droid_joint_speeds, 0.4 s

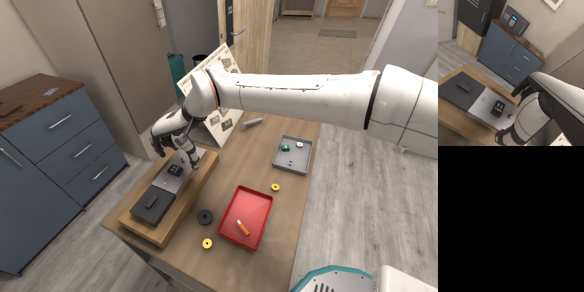R joints 6 29 74 0 48 -31, 805 -31 117, 1 1 -100, 99 11 2, 70, tips 22 4 177, 21 129 178, 9 62 105, -14 57 94, -30 55 85. Torso joints 385. Base. Camera 444 241 581, 41 -58 -70, -85 -53 -7

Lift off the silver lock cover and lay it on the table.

[0.00, 0.02, 0.07, 0.05, -0.10, 0.00, 0.49, 0.000, 0.000, 0.000, 0.000, 0.000, 0.000, 0.000, 0.000, 0.000, 0.000, 0.000, 0.000, 0.000, 0.000, 0.000, 0.000, 0.000, 0.000, 0.000]
